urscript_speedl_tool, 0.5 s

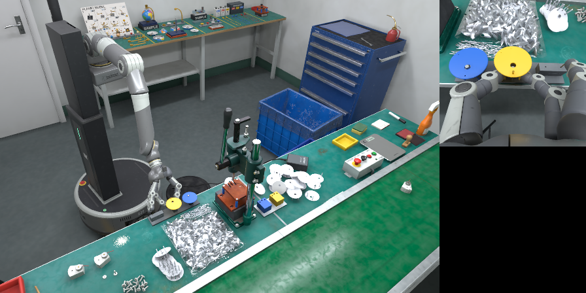R -197 1154 1050, 43 58 -70, -84 -2 -54, 29, tips 0 -28 176, 30 101 173, 0 25 178, -30 101 173. Base. Camera 1937, 2 62 79, 100 -3 0

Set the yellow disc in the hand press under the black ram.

speedl(in_tool([0.021, -0.022, -0.084, 0.01, 0.01, -0.02]), a=5)
rq_move(231)
set_thumb([0.000, 0.000, 0.000])
set_index([0.000, 0.000, 0.000])
set_middle([0.000, 0.000, 0.000])
set_ring([0.000, 0.000, 0.000])
set_base([0.000, 0.000, 0.000])
